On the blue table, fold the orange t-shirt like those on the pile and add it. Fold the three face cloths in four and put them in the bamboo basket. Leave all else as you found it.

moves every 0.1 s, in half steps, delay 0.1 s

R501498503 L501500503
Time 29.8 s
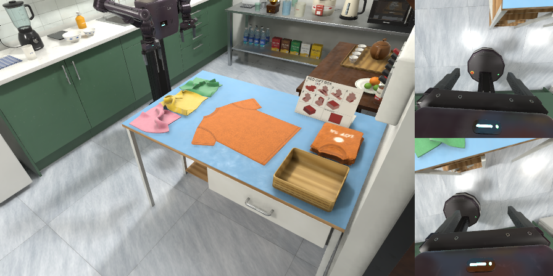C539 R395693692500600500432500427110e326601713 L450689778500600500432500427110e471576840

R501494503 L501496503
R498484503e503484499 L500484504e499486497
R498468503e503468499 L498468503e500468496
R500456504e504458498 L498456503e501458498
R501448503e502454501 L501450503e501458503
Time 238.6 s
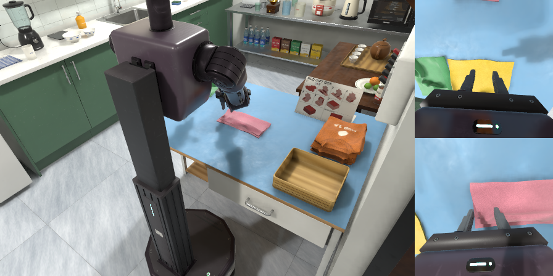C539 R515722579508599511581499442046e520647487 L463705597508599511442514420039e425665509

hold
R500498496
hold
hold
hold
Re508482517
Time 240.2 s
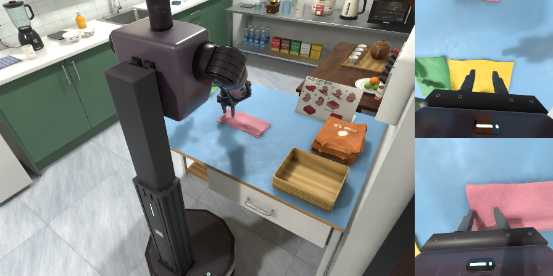C539 R516731579508599511581500442046e521641493 L463705597508599511442514420039e425665509

R500506496
hold
hold
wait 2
R500500496
hold
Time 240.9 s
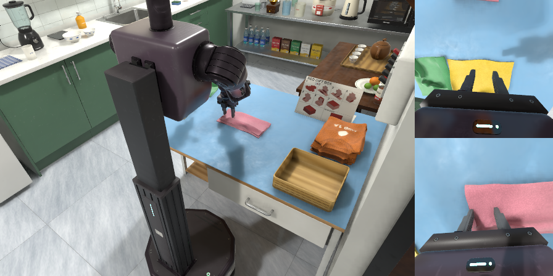C539 R516732579508599511581500442046e521641493 L463705597508599511442514420039e425665509

hold
hold
R501498494
R506498490500502500500 B501500503
R514498485500504500500 B502500508
R519500481500506500500 B502500512
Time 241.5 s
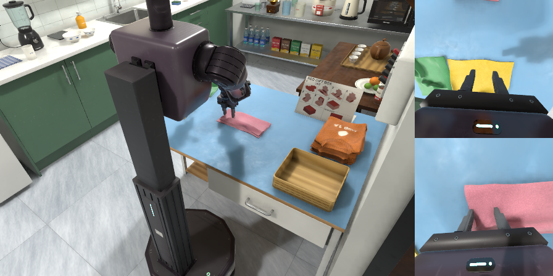C539 R516732579508599511581500441046e522642493 L463704597508599511442514419039e425665509

R523500479500506500500e520510487 B503500515
R526498474500508500500e525512482 B504500518
R528498473500508500500 B504500520
R528498473500508500500 B504500520
R527498472500508500500 B504500519
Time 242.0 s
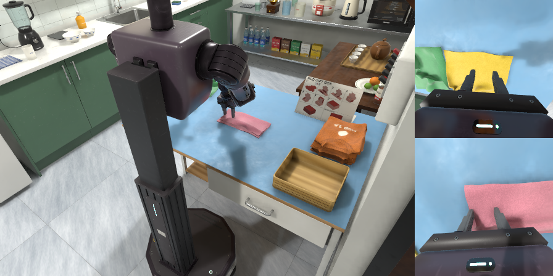C539 R517732579508599511581500441046e527647493 L455705599507599511448514416039e423666509

R526500474500506500500 B503500518
R522500480500506500500 B503500515
R515498483 B502500511
R511498490500502500500 B501500507
hold
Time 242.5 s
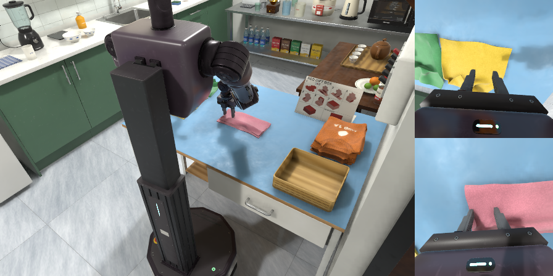C539 R516732579508599511581500441046e529650493 L447705600507599512453514413039e421666508

hold
hold
hold
R501502498
hold
R502502497
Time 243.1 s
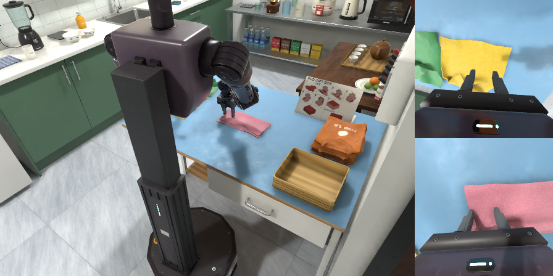C539 R516732579508599511581500441046e529649493 L447705600507599512453514413039e421666508

hold
R502502497500500500495
hold
R503504495500500500490
R506504494500500500490
R507504493500500500490
R505502491500500500490
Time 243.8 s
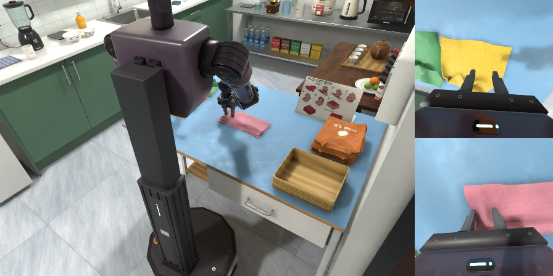C539 R517733579508599511581500442036e530649493 L447704600507599512453514413039e421666508

R507504493500500500490
R507504493500500500490
R508504491500502500490
R506506490500502500490
R505504491500500500490
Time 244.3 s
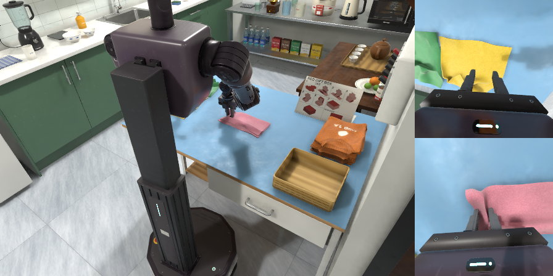C539 R518733578508599511581500441017e530650492 L447704600507599512453514413039e421666508

R507504493500500500491
R507506493500500500494
R507506493498500499495
R508504491
hold
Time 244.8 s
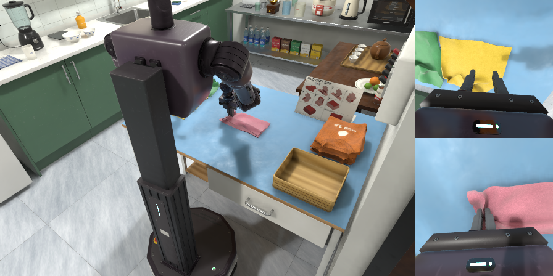C539 R519732577508599511581500441006e531650491 L447704600507599512453514413039e421666508

R504506493500500500500
R504506493
hold
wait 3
R504500493
R507492493
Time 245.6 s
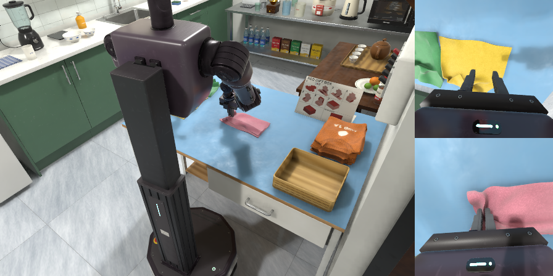C539 R519732577508599511581500442006e531651490 L447705600507599512453514413039e421666508

R511480490502500504500
R512468488506500509500
R517460484509500512500
R520460482509500512500
R518470485505500510500
